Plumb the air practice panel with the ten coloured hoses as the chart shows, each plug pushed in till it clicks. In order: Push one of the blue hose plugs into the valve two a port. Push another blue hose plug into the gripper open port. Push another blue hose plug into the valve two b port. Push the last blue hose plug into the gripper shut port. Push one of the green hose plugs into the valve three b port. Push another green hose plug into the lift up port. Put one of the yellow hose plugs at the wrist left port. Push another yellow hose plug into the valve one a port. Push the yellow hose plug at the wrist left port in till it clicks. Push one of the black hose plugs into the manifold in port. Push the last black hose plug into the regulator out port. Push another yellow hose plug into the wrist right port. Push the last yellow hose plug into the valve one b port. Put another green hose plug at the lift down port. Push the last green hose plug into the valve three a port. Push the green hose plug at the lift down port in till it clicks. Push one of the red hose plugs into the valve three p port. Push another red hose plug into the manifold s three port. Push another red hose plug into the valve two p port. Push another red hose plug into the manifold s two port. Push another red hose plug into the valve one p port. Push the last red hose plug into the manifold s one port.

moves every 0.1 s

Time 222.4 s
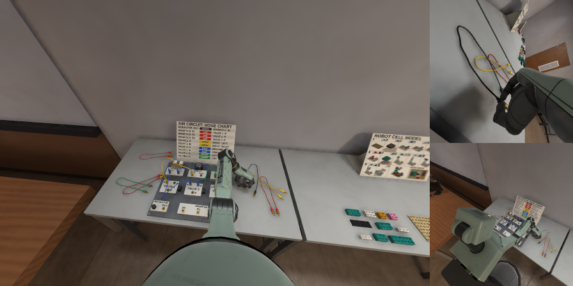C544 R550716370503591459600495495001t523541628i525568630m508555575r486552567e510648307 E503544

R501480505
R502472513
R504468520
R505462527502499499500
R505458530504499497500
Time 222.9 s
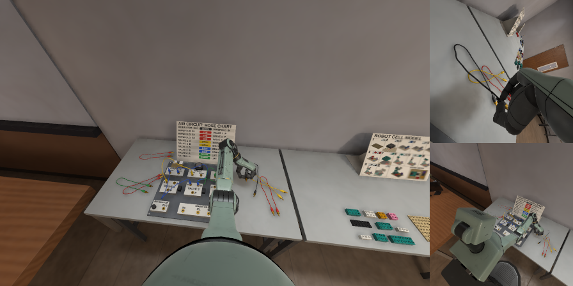C544 R552703377503591460600495495001t523541628i525568630m508555575r486552567e510642313 E503544

R499455525507498494500
R491457515510498493500
R484471497510498494500t501509496i501492496m500500501
R481485484509498495500t501511495i501490495
R479493478509497495500t501513494i502489494
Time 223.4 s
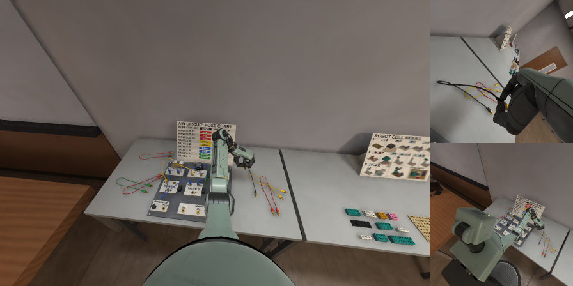C544 R548682383515596477599484497001t523541628i525568630m508555576r486552567e506646309 E503544

R478495475510497494500t502515493i503487493
R476496472512497494500t502516491i503485491
R475496470513497495500t503518490i503483489
R473496469515496496500
R473495467516496496500t504517491
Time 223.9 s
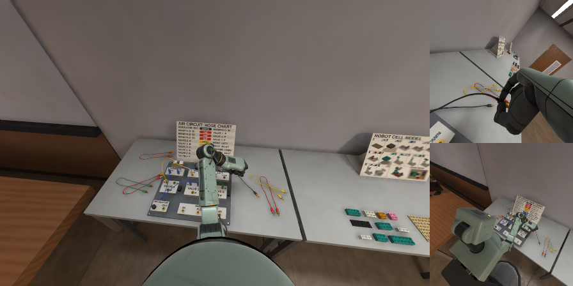C544 R536679371524597499597476499000t522542628i526568630m508555576r486552567e499662285 E503544

R472495466518495496500
R470496465520494498500
R469497464521494500500
R465499465522493502500
R459504468523491503500
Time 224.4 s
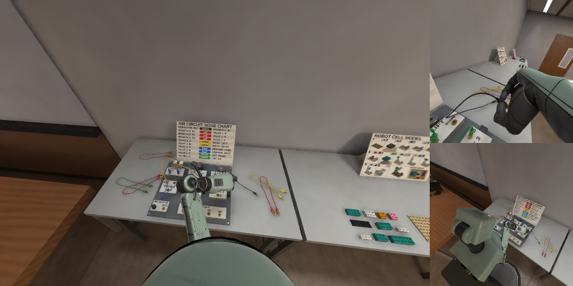C544 R519675355526589538596472499000t523542628i525568630m508555576r486552567e500671251 E503544

R455511475522490506500
R451517481521490508500
R449521486519490510500
R448524488517490511500
R449524488515491511500
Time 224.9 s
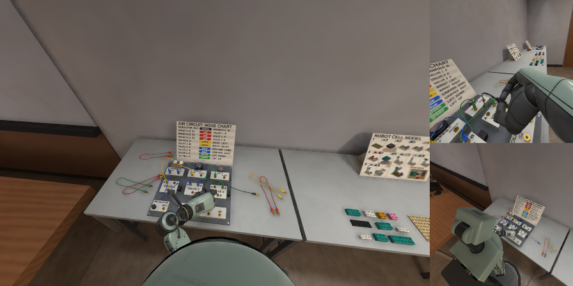C544 R492682345506568573598483507000t523542628i525568630m508555576r486552567e512670232 E503544

R450523488512492510500
R453522490508493508500
R457521491505494506500
R464521492502496504500
R472522494501498502500
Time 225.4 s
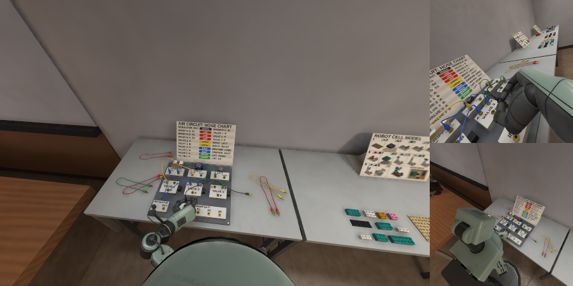C544 R465693340489553584598494516000t523542628i525568630m508555576r486552567e512671236 E503544

R481522496
R491522498499499501500
R497518499
R500513499t502515492i503485491
R500507499m500500499
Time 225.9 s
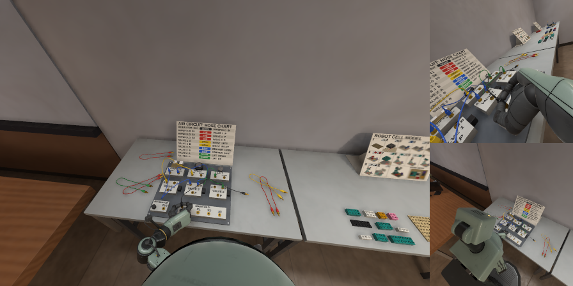C544 R458704339487552584598496517000t523542628i525568630m508555576r486552567e509671239 E503544

Rt502511495i502489494
Rt501507497i501493496
R500500500
hold
hold
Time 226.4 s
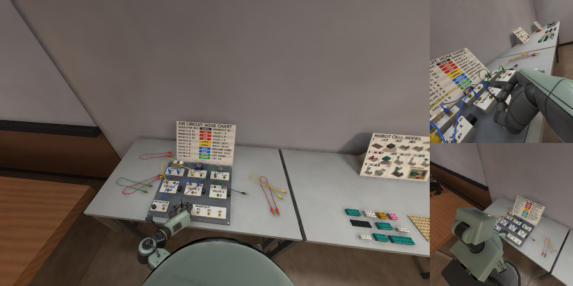C544 R458705338487553584598496518000t523542628i525568630m508555575r486552567e509671239 E503544

hold
R499503501
R499505501500499499500
R499506500
R500506500
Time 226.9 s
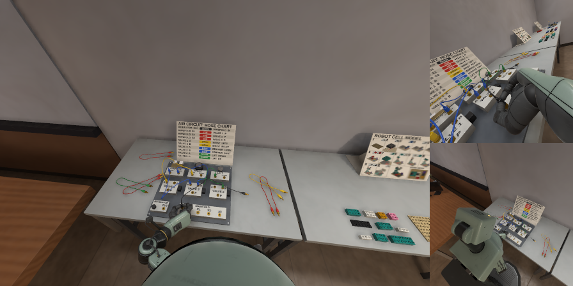C544 R458707339487553584598495518000t523542628i525568630m508555575r486552567e509671239 E503544

R500505500
R500504500
R500503500
R500503499
hold
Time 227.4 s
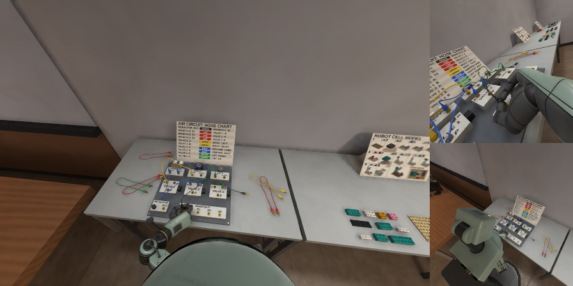C544 R458709339487553584598495518000t523542628i524568630m508555575r486552567e509671239 E503544

R500501500
hold
Rm500500501
hold
Rt501509496i502491495
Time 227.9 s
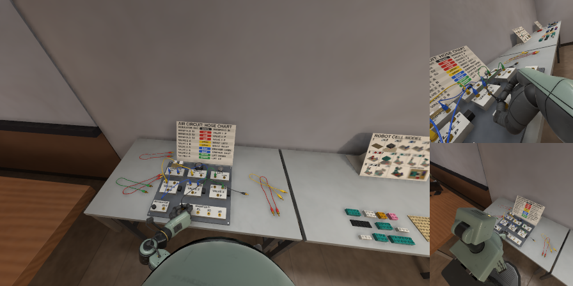C544 R458709339487553584598495519000t523542628i524568630m508555576r486552567e508671239 E503544

Rt501507497i502492496
hold
hold
Rt501508496i501492495
Rt500505498i500494497
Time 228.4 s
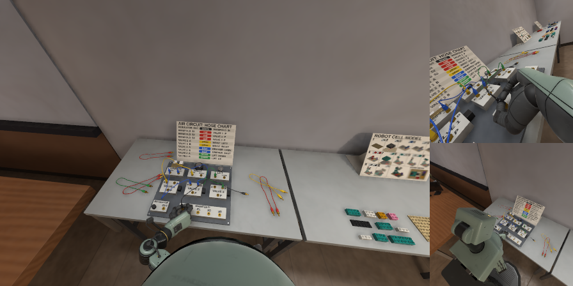C544 R458709339487553584598495518000t523542628i525568630m508555576r486552567e509671239 E503544

Rt500504498i500495497
R500500499t500503499i500496498
R501500496i501496498
R501500495t500502499i500498498r500500501
R501501495i500497498m500499501r500499501
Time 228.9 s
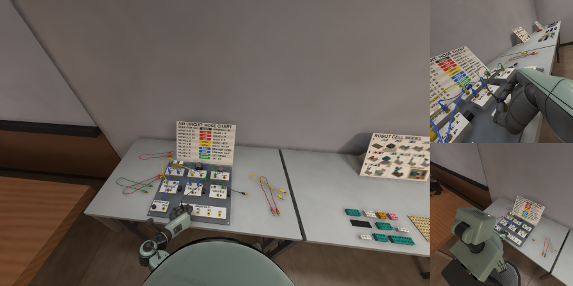C544 R458709337487553584598495518001t523541629i524568630m508555576r486552567e509671239 E503544

R501502495t500503498
R501501495t500505498i501495498
R501501495m500500499
R500502496i501494498
R500502498t500506498
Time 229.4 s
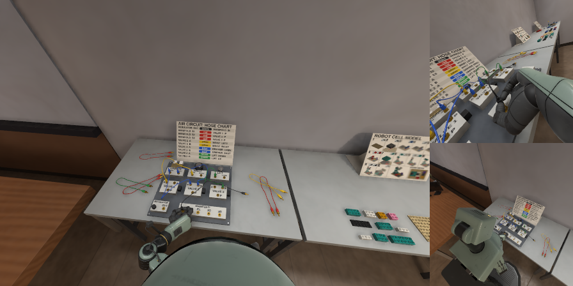C544 R459710335487553584598495518001t524541629i525568630m508554576r486551568e511671238 E503544

R500502499
R500503500r500501499
hold
hold
hold
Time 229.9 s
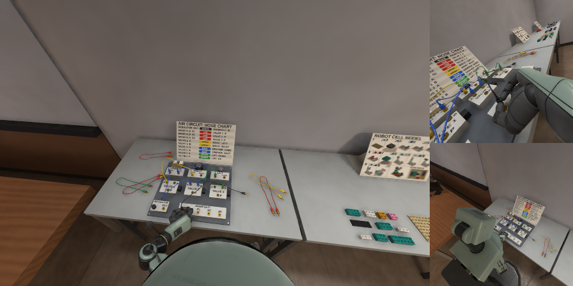C544 R459710335487553584598495518001t524541629i524568631m508554576r486552567e511671238 E503544

R501502500t499508496i501493496m500500501r500499501
R501504499t500514493i502488493m500500502r500499502
R501505499t501520489i504482488
R501507499m501500500
R501508500i504481489m500500499r500500499
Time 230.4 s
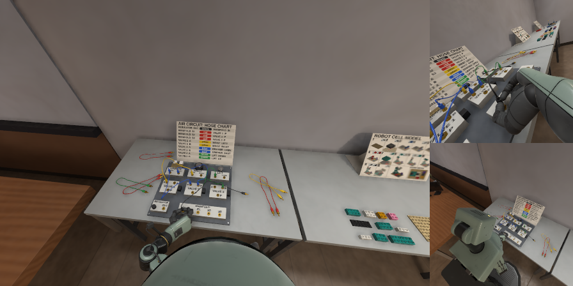C544 R459711335487552584598495518001t525541629i525568630m508554577r486551569e511671238 E503544

R501509500
R501509500
R500509500
hold
hold
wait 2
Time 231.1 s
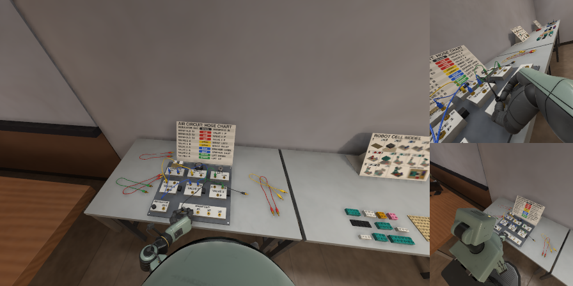C544 R459713335487552584598496518001t527541629i525568631m508554576r486551568e510671239 E503544

hold
R500505502t499511495i502490495
R500503502t499500500i500499500
R500502501t500499500i500501500
R500501501
R500500500t500498500i500502500
R501497498
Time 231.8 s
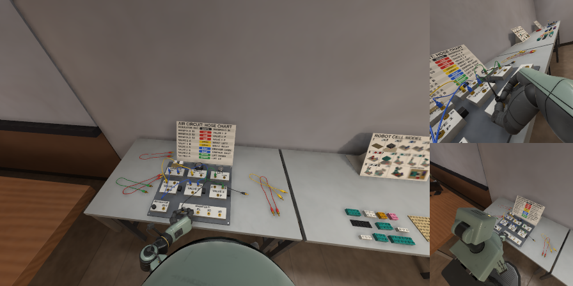C544 R459713334487553584598495519003t527540629i525569631m508554576r486551568e511671238 E503544

R502489494t500495500i499506500m500500501r500500501
R503481490t498494500i499508500m500499506r500498506
R508474491496500497500t497496500i499507500m500498509r500497508
R513470495491499494500t496499500m500499509r500498508
R519471501486499492500m500500507r500499506
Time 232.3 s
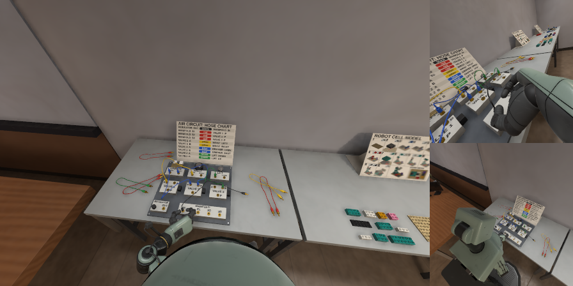C544 R463702330488559580598492520011t524534629i524577631m508552585r486548575e516670236 E503544

R522474506483498492500r500500504
R524479511482497492500t499501500
R526483513482496491500m500500501
R526486514482495492500m500500501r500500501
R527488514482493493500
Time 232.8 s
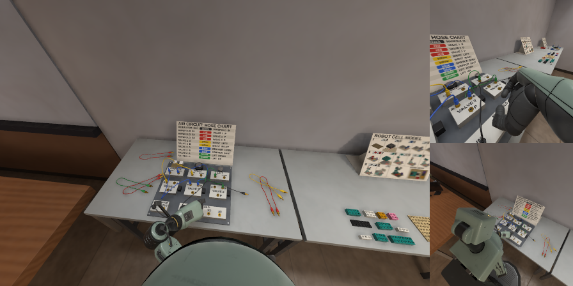C544 R477692334494584553594487531011t522535629i524578631m508552589r486548579e513670233 E503544

R529491515483492494500
R530493515483491495500
R531495516484490496500
R532497516485489496500
R533497517486487497500
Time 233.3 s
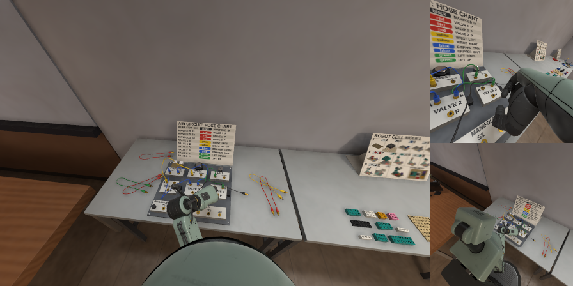C544 R493689341494597522585493552010t522535629i524578631m508552589r486548580e505671237 E503544

R533498516487486497500
R535498516489485497500
R538498518491484497500
R540498518492482497500
R542498519494480496500
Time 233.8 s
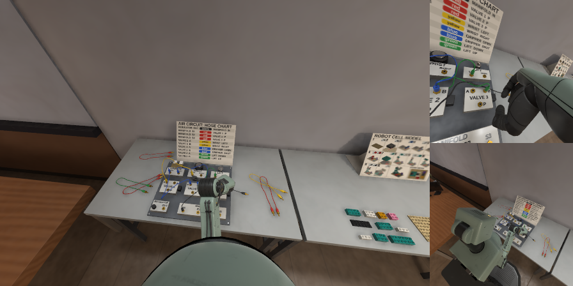C544 R514688349495600499565504576010t522535629i524578631m508552589r486548580e503671249 E503544

R545500520497478494500
R547504520499478492500
R546511518501479490500
R543517517503481489500
R535522514503486490500
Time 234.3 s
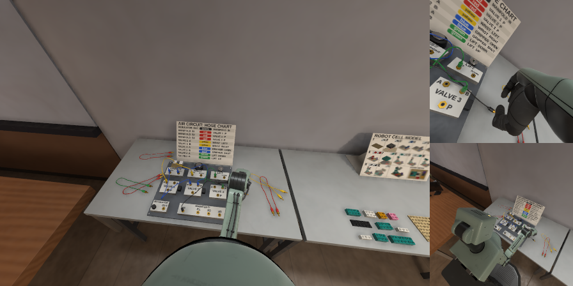C544 R539692359511599497529499596010t522535629i524578631m508552589r486548580e507670256 E503544

R526527510503491492500
R516528507502495495500
R508526503
R503521501501500499500
R500515500
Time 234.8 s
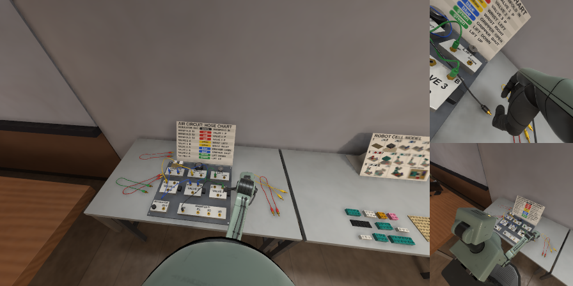C544 R548704363519598500520496598010t522535629i524578631m508552589r486548580e507670254 E503544

R499509500
hold
hold
hold
hold
R500509500500501498500
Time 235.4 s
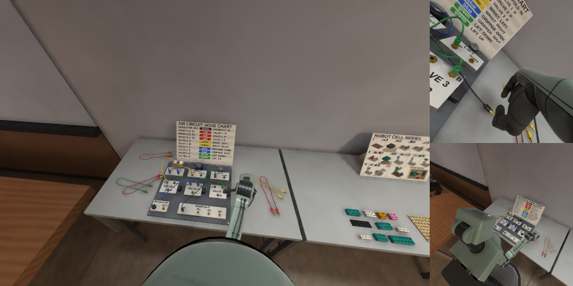C544 R548707363519598501520495598010t522535629i524578631m508552589r486548580e507671253 E503544

R501519500500501497500
R501524500499501497500
R501525500499501497500
R500523500500501498500
R500520500
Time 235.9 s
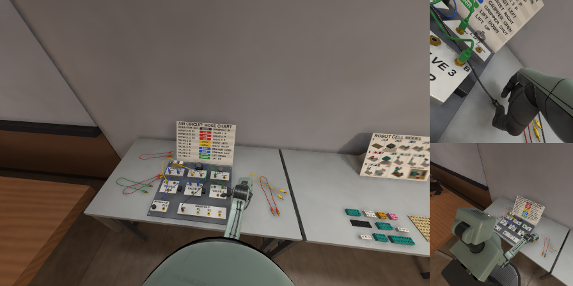C544 R549719363524597499522495597010t522535629i524578631m508552589r486548580e506671251 E503544

R500515499
R500510499
R500505500
hold
hold
Rt500501500i500498500
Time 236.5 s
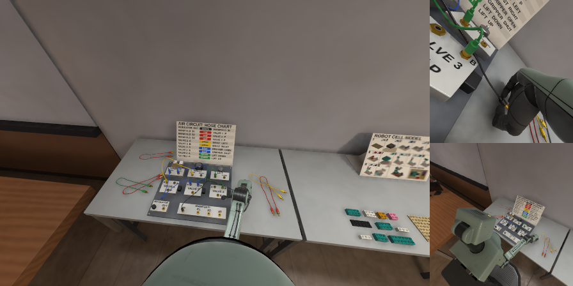C544 R549724363524597500522495597010t522535629i524578631m508552589r486548580e506671251 E503544

Rt500504500i500495500
hold
Ri500495500
Rt500502500i501495500
Ri501495500
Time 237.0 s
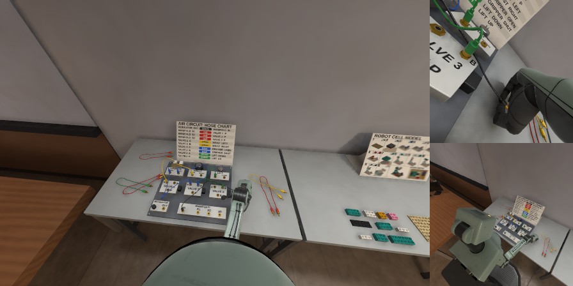C544 R549724363524597500522495597003t522540629i524571631m508552589r486548580e506671251 E503544

Rt500502500i501495500
Rt500502498i500497498r500500499
Rt501510494i501491494m500500497r500500497
Rt502517490i503485490m500500496r500500496
Rt502518490i503484490
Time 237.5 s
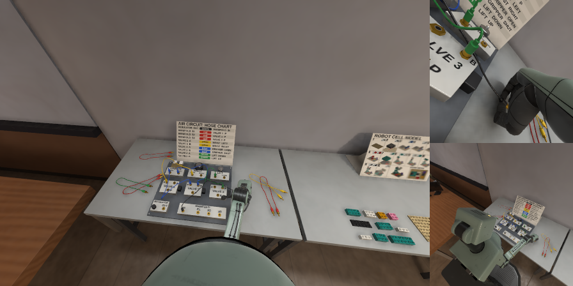C544 R549724363524597500522495597000t522541627i525568629m508552586r486548577e506671251 E503544

R500501500t502518491i503483491m500500496r500500496
R500503500t503518492m500500496
R500503500m500500496r500500497
R500503500m500500496r500501497
hold
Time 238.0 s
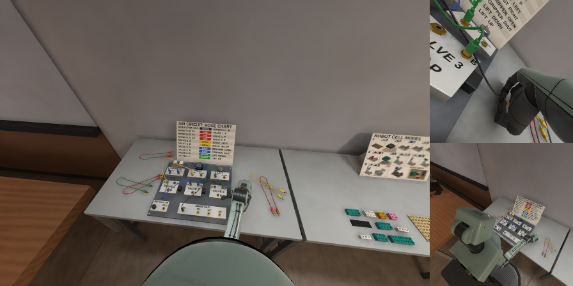C544 R549725363524597500522494597000t521542627i527567629m508552580r486549572e506671251 E503544

Rm500500496r500501497
R500499500
R500494500m500501497r500501497
R500489500
R500485500t504516492i501485491m500502498r500501498
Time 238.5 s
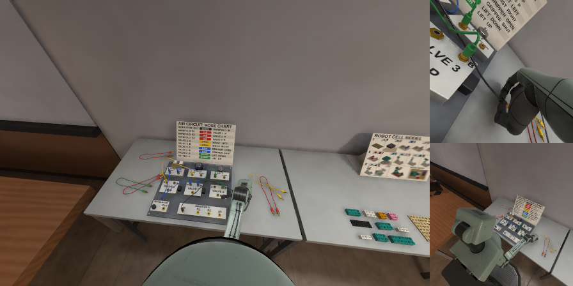C544 R549721363524597500522495597000t521542627i527567630m508553576r486550568e506671251 E503544

R500484500t504512495i500489494r500502498
R500485500t504507497i500493496m500501498
R500491500i500493497m500500499
hold
Rm500500501r500500501
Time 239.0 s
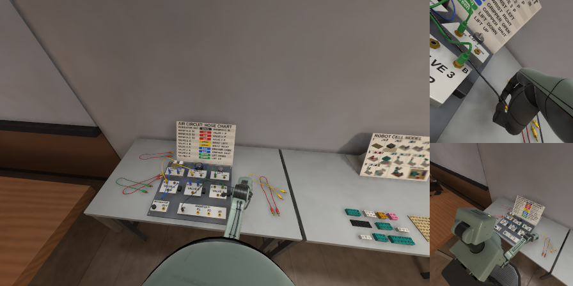C544 R549716363524597500522495597001t524541628i525568630m508554574r486552566e506671251 E503544

hold
hold
R499489501
R496478502
R490470503t500509496i501492496
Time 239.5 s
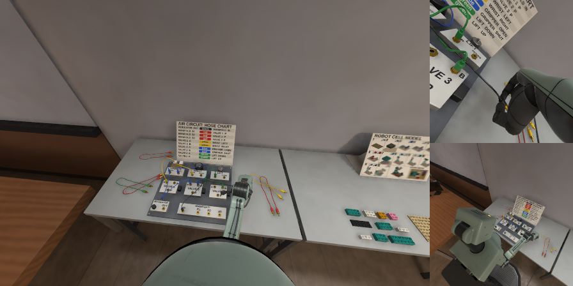C544 R548712363524597500522494597001t524541628i524568630m508555575r486552567e506671252 E503544

R484464505t501510495i502491495
R478457508500499502500t501512494i502489494
R474452509499499503500t501514493i502487493
R472450509498498505500t502516492i503486492
R470451507498496508500t502517491i503484491
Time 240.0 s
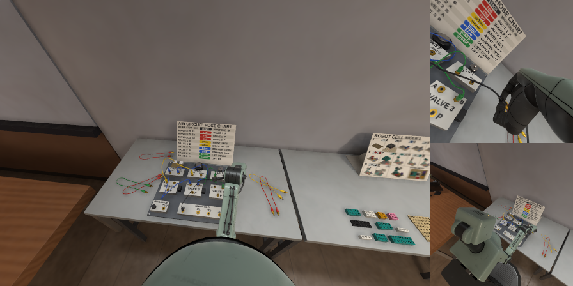C544 R534685368519598500520496598001t523542628i525568630m508555575r486552567e507669261 E503544

R463457500498495510500t502518491i503483490
R457466491498495512500t502519491i503482490
R453479482498494514500
R450491476497493516500
R450497473497492517500
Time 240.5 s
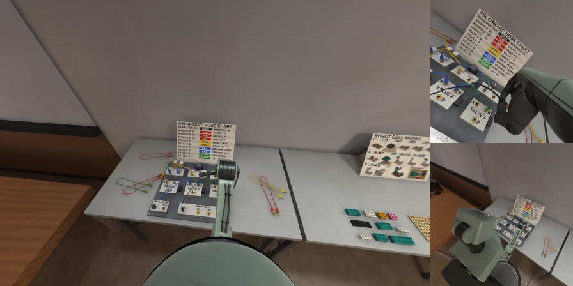C544 R508672359495600498508502600000t522542628i525568630m508555575r486552567e506669265 E503544

R450497473497491518500
R450498473497491518500
R450498472496491519500
R450498472496491520500
R450498473497491520500
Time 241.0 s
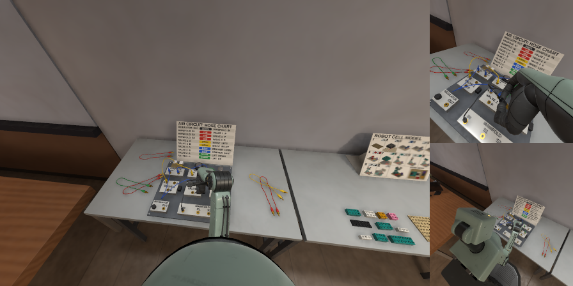C544 R479671344464593490490507599000t522542628i525568630m508555575r486552567e504671254 E503544

R450498472497491519500
R450498472497491519500
R449498472497492518500
R449499473497493518500
R449503475498493517500
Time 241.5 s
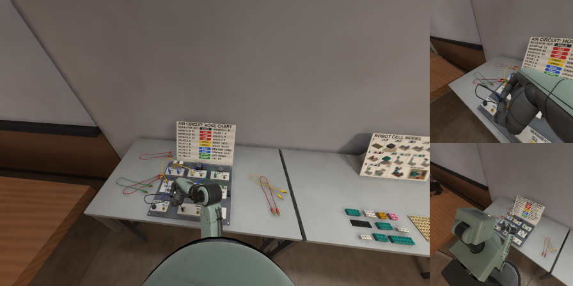C544 R450669328439576478472505596000t522542628i525568630m508555575r486552567e503671241 E503544

R449510480498493515500
R457525495498494513500
R467539511498496512500
R476544519499497509500
R483543521500498506500
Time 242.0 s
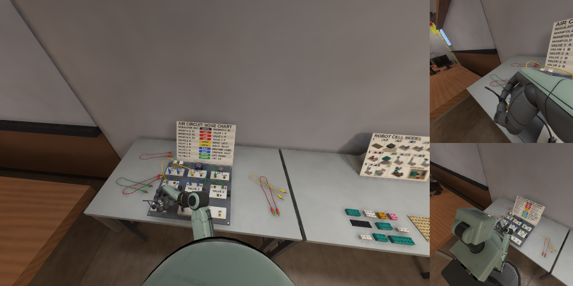C544 R430686330428562469461502592000t522542628i525568630m508555575r486552567e504671238 E503544

R487539517500500504500
R491535513
R495530508
R497525504500501500500
R499520502t503519490i504481489
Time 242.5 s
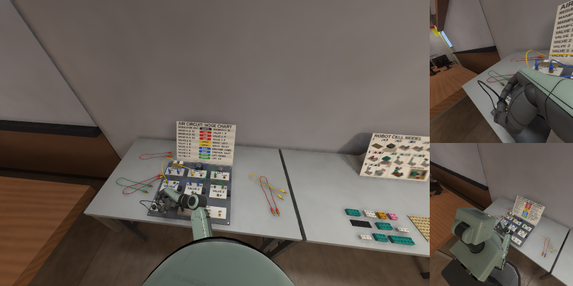C544 R426701335426560468461501592000t522542628i525568630m508555575r486552567e503671243 E503544

R500514501
R500507500
hold
hold
hold
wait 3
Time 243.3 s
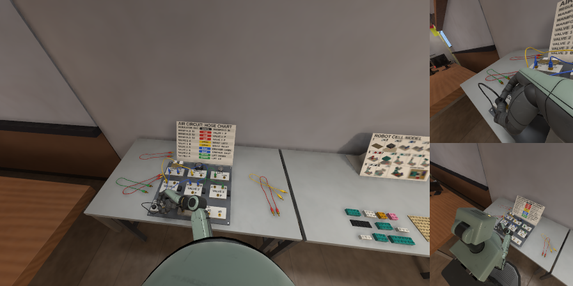C544 R426705335426560469462501592000t522542628i525567631m508555575r486552567e503671243 E503544

R503502501498502499500
R506504501497503498500
R504505501
R501505500
R500505500499500500500
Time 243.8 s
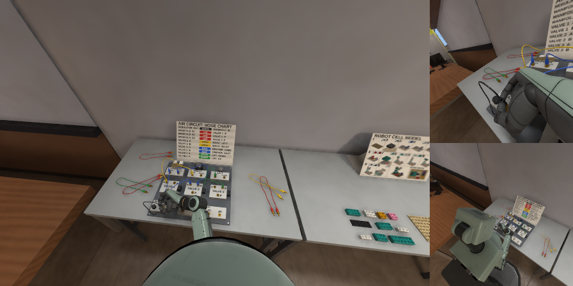C544 R427707336426560469464504593000t522542628i525567631m508555575r486552567e503671243 E503544

R500504500
R500504500
R500504500
hold
hold
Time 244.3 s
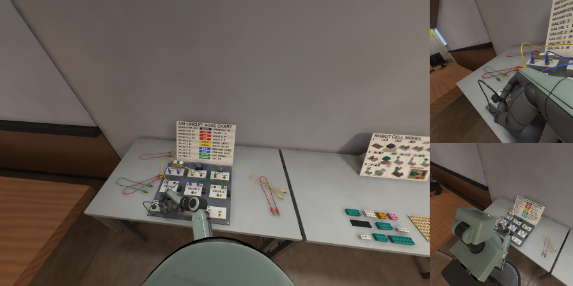C544 R427709336427560469464505593000t522542628i525567631m508555575r486552567e503671243 E503544

hold
Rt502516492i503484491
R501501500t502513494i503487493
R503502501t502511495i502489494
R505502502501500499500t502509496i500490495
R503502502502500495500t501508497i499491496
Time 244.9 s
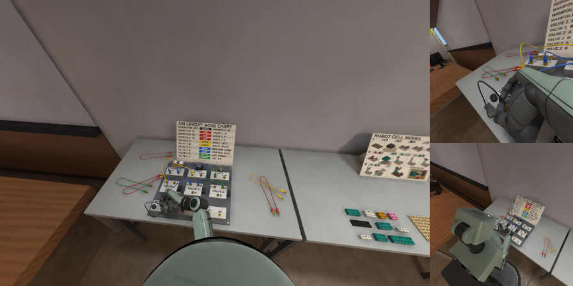C544 R428709336427561469464504593001t522541628i525568631m508555575r486552567e503671243 E503544

R501502501503500492500t501508497i501492496
R500502500504500490500t501508497
R501501500505500490500t501507497i501493496
R501501500503500494500
R501502500i500493497
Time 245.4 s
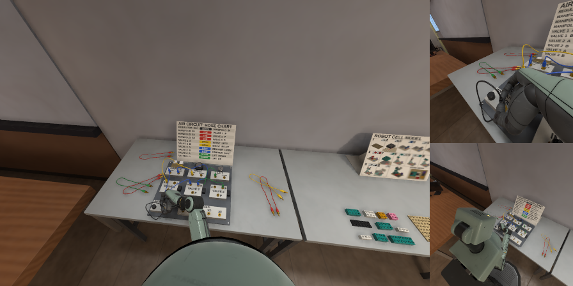C544 R429710337437573474465504594001t522541629i525568631m508555575r486552567e503671242 E503544

hold
hold
hold
R501501499t501508497i502491496m500499501r500499501
Rt501514493i503486492m500499502r500499502
